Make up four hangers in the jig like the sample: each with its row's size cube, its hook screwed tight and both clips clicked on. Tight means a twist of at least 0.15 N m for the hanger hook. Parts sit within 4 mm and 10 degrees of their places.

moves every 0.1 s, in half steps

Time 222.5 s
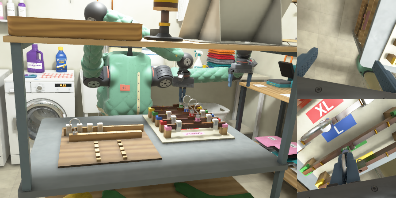C515 R550596596500600500400500507004e434488586 L635577626500600500403500474110e661574737

R497498501500608500500
R499500502500606500500e541454567
R497500501500606500500e546454575
R496500503500606500500
R497500501500598500500e549466574
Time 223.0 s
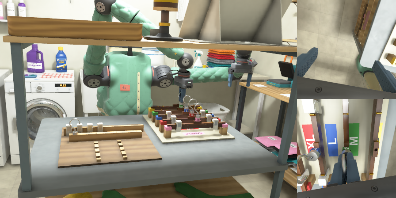C515 R549596596500600501463499593004e442473607 L635577626500600500403500474110e661574737

R497500501498560499500
R497500501498522499500
hold
hold
hold
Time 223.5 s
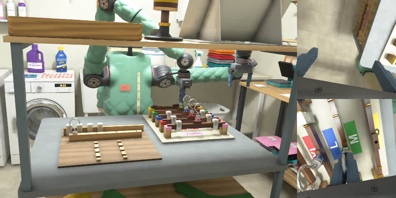C515 R549596595500600500481500598004e445470614 L635577625500600500403500474110e661574736

R496496503500500500500
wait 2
R499496502
hold
R499498502500498500540
R498500504498494499540e508516477
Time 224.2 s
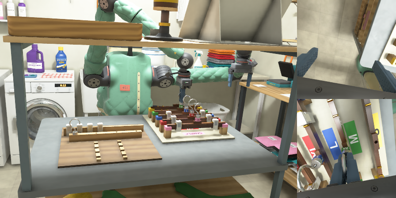C515 R550596595500600501481499598004e445470614 L635577626500600500403500474110e661574736

R496500503498486499540e496528452
R497500501500472500540
R498498499500448500521
R497496501500418500500
R496496503500398500500e480562414
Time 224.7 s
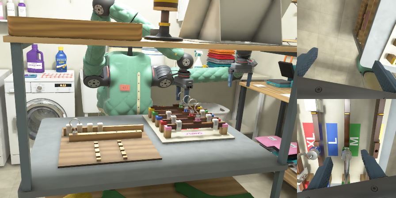C515 R550596596500600500442500582057e439477600 L635577626500600500403500474110e661574736

R497498501501392498500e484566419
R498498504500392500500
R497496501500392500500e490570425
R497498501500392500500
R499498502500392500500e497570437
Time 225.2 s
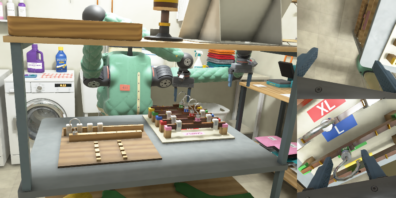C515 R550596595500600500400500502057e432494580 L635577626500600500404500474110e661574737

R498498504500394500500
R498496504500392500500e500570448
R496498503500392500500e504566454
R497498501500390500500
R497498501500390500500e506566458
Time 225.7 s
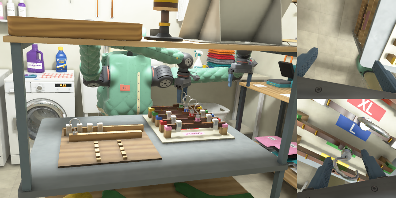C515 R550596596500600500447500415057e429511567 L635577626500600500403500474110e661574737

R499498502500394500500
R498498504500392500500e510560469
R496498503500390500500
R497496501500392500500e510558473
R497498501500392500500
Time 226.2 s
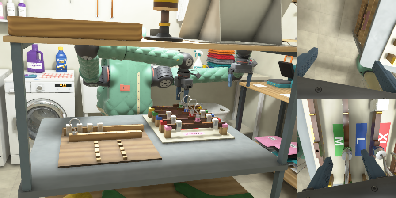C515 R550596596500600500554500416057e429526558 L635577626500600500404500474110e661574737

R497498501500394500500e513552480
R497498501500392500500
R498498504498390499500e514552482
R498498504498392499500
R497496501500394500500e514546487
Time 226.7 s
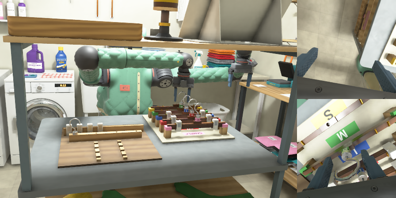C515 R550596596500600500600500503057e430539553 L635577626500600500403500474110e661574737

R497498501500398500500e512534490
R497498501500400500500e510522494
R496498503500396500500e510526494
R496498503500394500500
R499498502500392500500e515544490
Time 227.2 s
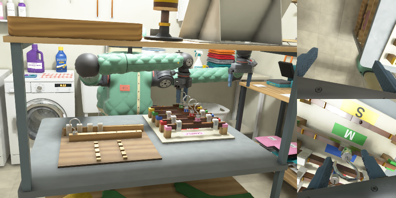C515 R549596596500600500552500585057e431547551 L635577626500600500403500474110e661574737

R500498500500408500500
R497496501500452500500
hold
hold
hold
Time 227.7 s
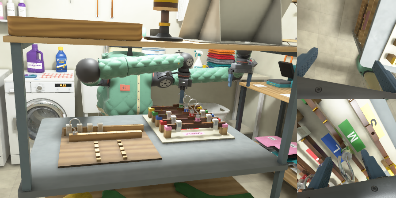C515 R550596596500600500513500599057e432551550 L635577626500600500403500474110e661574737

R497498501500502500460
R497498501501506498460
R497498501501514498460
R496498503500526500460
R498496504500546500470e506482506
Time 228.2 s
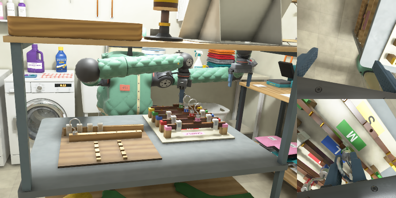C515 R549596596500600501528499596017e432551550 L635577626500600500403500474110e661574737

R499496502500566500500
R497496501498584499500
R497498501500596500500e506472510
R497496501500602500500
R497496501500604500500e502464513
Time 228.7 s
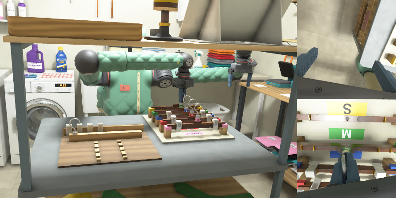C515 R550596596500600500591500541004e431542553 L635577626500600500403500474110e661574737

R496496503500606500500
R496496503500604500500e506462514
R497496501500602500500
R497496501500604500500e507460517
R499496502500606500500
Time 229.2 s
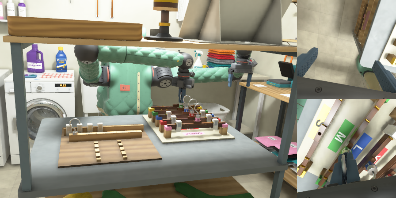C515 R549596596500600500584500446004e429529557 L635577626500600500403500474110e661574737

R499496502500602500500e508458520
R497496501500606500500
R496496503500602500500e512458524
R496496503500604500500
R497496501500604500500e512454529
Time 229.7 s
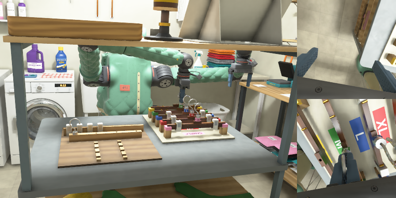C515 R549596596500600500501500400004e429516564 L635577626500600500403500474110e661574737

R497496501500606500500
R499496502500604500500e517450536
R499496502500604500500
R497496501500604500500e520448540
R497496501500604500500
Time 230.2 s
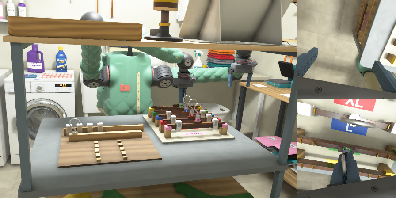C515 R550596595500600501417500444004e431500575 L635577626500600500403500474110e661574737

R496496503498604499500e526448550
R496498503500604500500e527448555
R496496503500604500500
R497496501500604500500e534452559
R497496501500602500500
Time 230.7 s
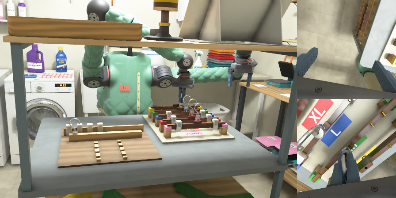C515 R550596595500600500408500540004e436484591 L635577626500600500403500474110e661574737

R498496504500602500500e541454567
R496496503500602500500
R496496503500602500500e548460576
R497496501500596500500
R499496502498560499500
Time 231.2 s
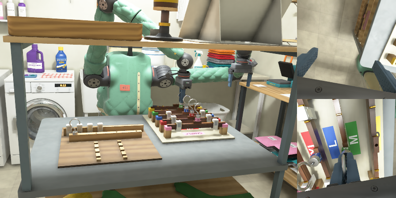C515 R550596596500600500476500597004e444471612 L635577626500600500403500474110e661574736

R497496501500522500500
R497498501500504500500
R497498501
hold
R498496504500498500540
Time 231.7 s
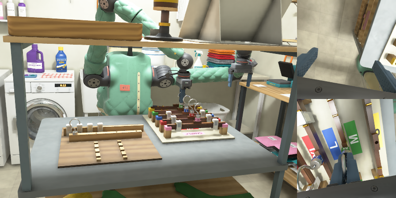C515 R550596595500600500480500598004e445470614 L635577625500600500403500474110e661574736

R496496503500498500540
R497496501500496500540e506516476
R497498501500486500527e495528450
R497498501500472500500
R496498500500446500500
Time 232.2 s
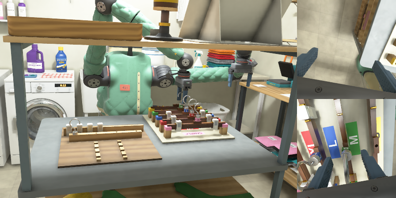C515 R549596596500600500463500593057e442473607 L635577625500600500403500474110e661574736

R497496501500414500500
R499496502501396498500e480564414
R497498501501392498500
R496498503500394500500e489568424
R497498501500392500500
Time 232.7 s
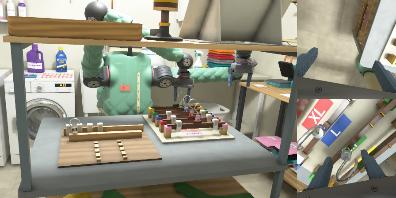C515 R549596596500600500402500521057e434487587 L635577625500600500403500474110e661574737

R499498502500392500500e495570434
R499498502500392500500
R498496504500394500500e500566445
R497498501500394500500
R496498503500394500500e503566452
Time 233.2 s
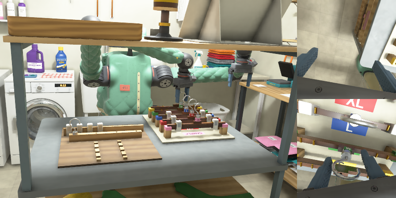C515 R550596596500600500431500427057e430505571 L635577626500600500403500474110e661574737

R497498501500392500500e505564457
R499496502500390500500e506562463
R498498504500392500500
R498498504500394500500e509564466
R497498501500392500500e509560471
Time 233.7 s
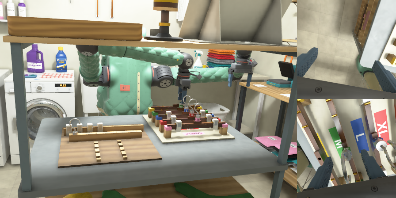C515 R550596596500600500527500404057e429521561 L635577626500600500403500474110e661574737

R497498501500392500500e510556473
R497498501500390500500
R496496503500392500500e512558477
R497498501500392500500e512552482
R497498501500390500500
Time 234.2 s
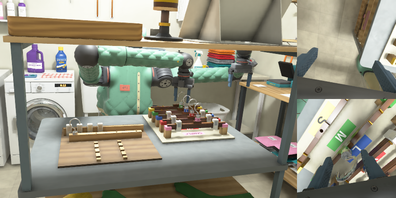C515 R550596595500600500597500474057e430534555 L635577626500600500403500474110e661574737

R499498502500390500500e513550484
R498498504501394498500
R496496503500398500500e511528492
R497498501500400500500e509516496
R499496502498396499500
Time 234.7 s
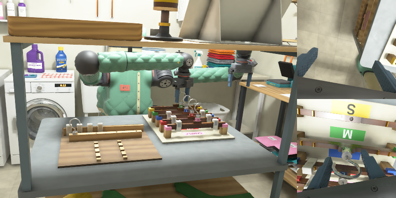C515 R550596596500600500575500566057e431543552 L635577626500600500403500474110e661574737

R497498501500394500500e515544490
R497498501500390500500e512542490
R497498501501414498500
R496498503500456500500
hold
